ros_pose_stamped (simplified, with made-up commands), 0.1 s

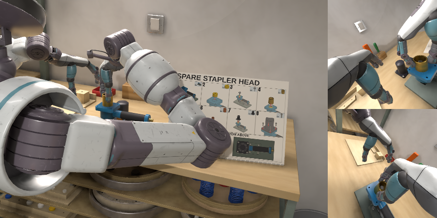R 662 64 153, -2 2 -100, 70 72 0, 33, tips 22 30 154, 34 82 155, 9 84 155. L 699 204 147, 21 -21 -95, -95 20 -26, 109, tips 22 6 153, 34 -123 155, 9 -125 154. Base. Camera -325 -712 594, 82 44 -37, 49 -87 6
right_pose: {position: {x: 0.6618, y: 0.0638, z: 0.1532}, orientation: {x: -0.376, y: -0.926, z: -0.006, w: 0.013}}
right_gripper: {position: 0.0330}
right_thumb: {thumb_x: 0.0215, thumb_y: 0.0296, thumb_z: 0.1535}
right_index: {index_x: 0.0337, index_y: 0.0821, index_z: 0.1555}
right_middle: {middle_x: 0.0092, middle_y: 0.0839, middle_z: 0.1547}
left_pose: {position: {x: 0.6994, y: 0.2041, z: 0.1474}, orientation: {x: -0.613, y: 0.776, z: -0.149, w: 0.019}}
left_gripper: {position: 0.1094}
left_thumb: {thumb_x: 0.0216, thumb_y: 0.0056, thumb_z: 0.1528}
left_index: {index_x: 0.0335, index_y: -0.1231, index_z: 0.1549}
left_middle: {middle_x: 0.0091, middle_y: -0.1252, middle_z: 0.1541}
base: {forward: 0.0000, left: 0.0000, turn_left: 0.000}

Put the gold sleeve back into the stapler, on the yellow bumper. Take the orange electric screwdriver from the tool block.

right_pose: {position: {x: 0.6620, y: 0.0636, z: 0.1517}, orientation: {x: -0.376, y: -0.927, z: -0.005, w: 0.013}}
right_gripper: {position: 0.0338}
right_thumb: {thumb_x: 0.0216, thumb_y: 0.0295, thumb_z: 0.1534}
right_index: {index_x: 0.0339, index_y: 0.0827, index_z: 0.1555}
right_middle: {middle_x: 0.0092, middle_y: 0.0845, middle_z: 0.1547}
left_pose: {position: {x: 0.7406, y: 0.2126, z: 0.1744}, orientation: {x: -0.647, y: 0.751, z: -0.129, w: 0.016}}
left_gripper: {position: 0.0915}
left_thumb: {thumb_x: 0.0216, thumb_y: -0.0054, thumb_z: 0.1533}
left_index: {index_x: 0.0335, index_y: -0.1137, index_z: 0.1547}
left_middle: {middle_x: 0.0091, middle_y: -0.1152, middle_z: 0.1546}
base: {forward: 0.0000, left: -0.0001, turn_left: 0.000}
